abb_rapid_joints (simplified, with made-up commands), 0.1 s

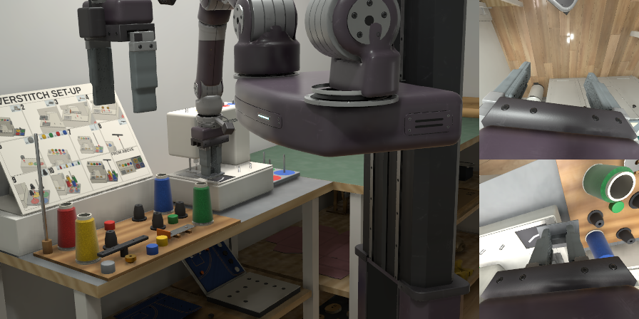R joints 88 60 22 77 -1 17 -27, 78 -632 124, 0 -6 -100, 86 51 -3, 27. L joints -1 11 1 123 0 45 24, 374 181 433, 0 0 -100, -40 92 0, 94. Torso joints 937. Base. Camera 451 1006 537, -26 -94 -23, -96 27 -3
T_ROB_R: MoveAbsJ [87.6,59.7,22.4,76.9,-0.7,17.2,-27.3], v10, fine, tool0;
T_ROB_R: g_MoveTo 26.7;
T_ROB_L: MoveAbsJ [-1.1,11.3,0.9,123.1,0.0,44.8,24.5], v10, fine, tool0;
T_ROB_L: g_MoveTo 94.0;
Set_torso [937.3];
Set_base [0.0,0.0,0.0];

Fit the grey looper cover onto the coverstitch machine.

T_ROB_R: MoveAbsJ [92.2,63.2,20.0,72.0,0.5,19.6,-38.1], v300, fine, tool0;
T_ROB_R: g_MoveTo 0.0;
T_ROB_L: MoveAbsJ [-1.2,11.3,0.9,123.0,0.0,44.8,24.6], v10, fine, tool0;
